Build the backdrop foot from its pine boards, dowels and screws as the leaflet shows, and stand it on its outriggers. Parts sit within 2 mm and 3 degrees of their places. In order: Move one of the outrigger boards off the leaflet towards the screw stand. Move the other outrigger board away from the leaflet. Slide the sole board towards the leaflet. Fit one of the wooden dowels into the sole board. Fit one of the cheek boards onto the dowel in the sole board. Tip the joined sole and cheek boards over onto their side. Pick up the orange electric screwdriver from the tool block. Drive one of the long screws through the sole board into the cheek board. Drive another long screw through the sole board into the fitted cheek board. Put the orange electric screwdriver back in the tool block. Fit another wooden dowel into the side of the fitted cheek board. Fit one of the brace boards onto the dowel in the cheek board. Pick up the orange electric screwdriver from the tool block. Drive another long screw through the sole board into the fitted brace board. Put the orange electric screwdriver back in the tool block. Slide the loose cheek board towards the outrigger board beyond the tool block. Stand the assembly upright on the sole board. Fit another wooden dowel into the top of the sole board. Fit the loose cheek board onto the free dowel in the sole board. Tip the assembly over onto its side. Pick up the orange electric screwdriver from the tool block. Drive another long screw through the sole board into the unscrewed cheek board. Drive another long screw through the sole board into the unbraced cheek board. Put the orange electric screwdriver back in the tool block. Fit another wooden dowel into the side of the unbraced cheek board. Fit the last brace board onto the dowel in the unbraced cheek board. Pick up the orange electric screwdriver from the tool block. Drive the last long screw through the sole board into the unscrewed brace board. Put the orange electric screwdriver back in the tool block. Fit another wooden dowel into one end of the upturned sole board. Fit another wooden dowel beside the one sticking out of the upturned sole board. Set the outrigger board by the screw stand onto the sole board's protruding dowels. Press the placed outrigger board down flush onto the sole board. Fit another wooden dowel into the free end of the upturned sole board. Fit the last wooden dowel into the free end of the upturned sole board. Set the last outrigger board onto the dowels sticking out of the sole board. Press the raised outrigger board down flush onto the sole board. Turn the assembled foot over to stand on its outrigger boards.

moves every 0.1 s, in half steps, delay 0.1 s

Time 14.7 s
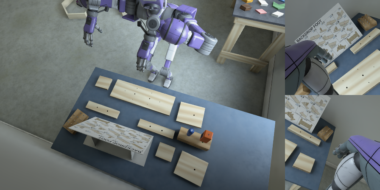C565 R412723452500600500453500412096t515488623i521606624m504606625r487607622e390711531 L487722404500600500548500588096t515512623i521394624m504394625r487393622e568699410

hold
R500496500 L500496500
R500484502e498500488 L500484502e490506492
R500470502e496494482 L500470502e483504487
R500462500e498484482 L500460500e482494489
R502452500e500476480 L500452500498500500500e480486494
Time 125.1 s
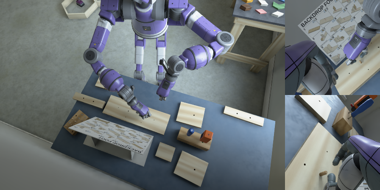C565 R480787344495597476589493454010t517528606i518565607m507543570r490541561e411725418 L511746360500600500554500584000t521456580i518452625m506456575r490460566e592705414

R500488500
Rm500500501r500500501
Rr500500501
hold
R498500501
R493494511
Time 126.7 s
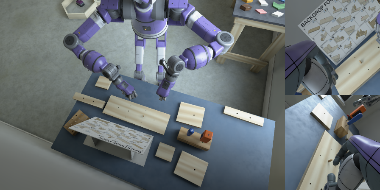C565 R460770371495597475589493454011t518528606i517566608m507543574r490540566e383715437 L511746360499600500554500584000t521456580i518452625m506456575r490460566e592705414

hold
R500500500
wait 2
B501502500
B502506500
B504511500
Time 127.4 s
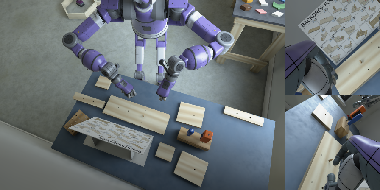C565 R460769372495597476589493454011t518528606i517566608m507543574r490540566e382715438 L511746359500600500554500584000t521456580i518452625m506456575r490460566e593705413

B505515500
B506518500
B508522500
B510526500
B510529500
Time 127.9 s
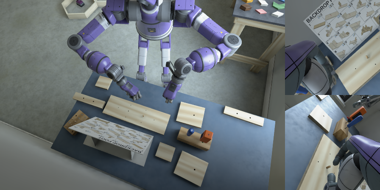C565 R470769367495597476589493454011t518528606i517566608m507543574r490540566e392715433 L522746354500600500554500584000t521456580i518452625m506456575r490460566e603705408

B511532500
B512533500
B512535500
B513536499
B513537499
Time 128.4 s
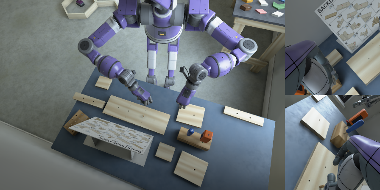C565 R486769359495597476589493454011t518528606i517566608m507543574r490540566e406715426 L538746346500600500554500584000t521456580i518452625m506456575r490460566e617705401

B513537500
B513536500
B513535500
B512534500
B512534500
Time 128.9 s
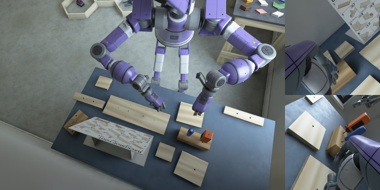C565 R506769348495597476589493454011t518528606i517566608m507543574r490540566e429715414 L558746335500600500554500584000t521456580i518452625m506456575r490460566e640705389

B511531500
B510529500
B509525500
B508522500
B506518500
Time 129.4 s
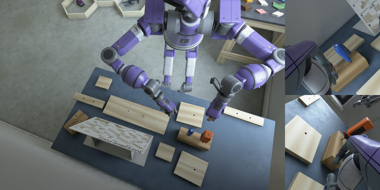C565 R521769341495597476589493454011t518528606i517566608m507543574r490540566e443715407 L573746328499600500554500584000t521456580i518452625m506456575r490460566e654705381

B505515500
B504510500
B502506500
hold
hold
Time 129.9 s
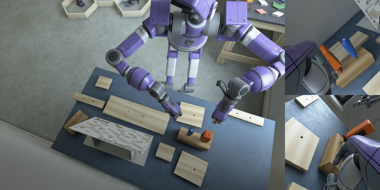C565 R526769338495597476589493454011t518528606i517566608m507543574r490540566e448715405 L577746325499600500554500584000t521456580i518452625m506456575r490460566e659705379

hold
hold
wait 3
Li499499500
Lt499500511i499488503m500500506r500500502
Lt497512533i498468504m499495524r500500518
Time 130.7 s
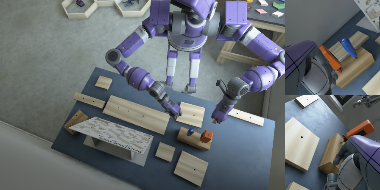C565 R525769338495597476589493454011t518528606i517566608m507543574r490540566e448715405 L577746325500600500554500584000t521456581i517453624m506456575r490460566e658705379

Lt495539542i501455502m498471544r498484543
Lt495551530i501455497m499448541r498453552
Lt497543511i504469496m500449524r497440535
Lt499524500i503481496m499469508r500450511
Lm500483500r500477499
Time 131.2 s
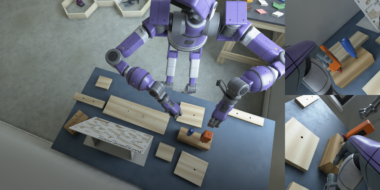C565 R525769338495597476589493454011t518528606i517566608m507543574r490540566e448715405 L577746325500600500554500584094t515509624i520398625m505402626r487404623e658705379

Lr500489498
Li501499500m500495499
Rt500499503i500502504m499500502
Rt500491511i499512513m499502516r500499508
Rt501476517i500527517m498517537r499505532
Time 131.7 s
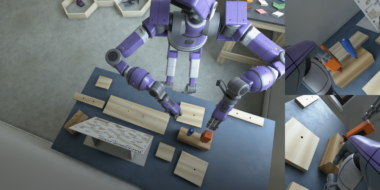C565 R525769338495597476589493454015t518526610i517570614m506543579r490540568e448715405 L577746325500600500554500584096t515512623i521395625m504394625r487393621e658705379

Rt500467514i502534511m498550546r497536553
Rt500470506i505523504m499558533r498564544
Rt497483500i504510500m500540513r499559521
Rt497492498i502504499m500521501r500528503
Rr500512498
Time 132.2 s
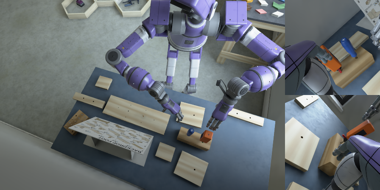C565 R525769338495597476589493454096t517490624i521603625m504600626r488600623e448715405 L577746325500600500554500584096t515512623i521395625m504394625r487393621e658705379

Rr500505499
hold
hold
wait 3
R508506507501496492500t500508502i500498501m500497500r500497500 L504504515500506500500
R516512518501492482500t500514502i500492501m500492500r500492500 L509512534500514500500
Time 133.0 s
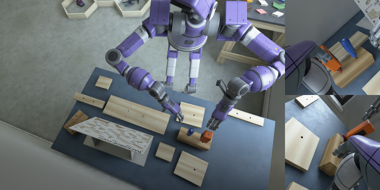C565 R525769338495597476589493454096t515487623i521604625m504606625r488606622e448715405 L577746325500600500554500584096t515512623i521395625m504394625r487393621e658705379

R530522532503486468500t500516501i500489500m500488500r500488500 L517520558500524500500
R542530544504482456500t500512500i500489500m500488500r500488500 L523526578500532500500
R544536547503480452500t500510500i500491500m500488500r500488500 L526530589500538500500
R539540541503482455500t500512500i500489500m500488500r500488500e511576540 L526532586500540500500
R530546530503488465500t500506500i500490500m500488500r500488500 L527540570502544499500
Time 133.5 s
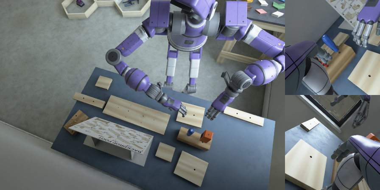C565 R536776348529594480588466466069t515506625i521590626m504591625r488591622e446722411 L582751342500600499573501568096t515512623i521395625m504394625r487393621e668706391

R519546518501492479500t500504500i500490500m500489500r500494500 L526546553502548499500
R512540509500494490500t500503500i500496500m500495500r500495500 L528554536503552500500
R505528504i500496500m500497500r500496500 L530558522501554502500
R500514500t500503500r500497500 L529558511500554500500
Rt500503499i500496499m500498499 L526556500499554498500
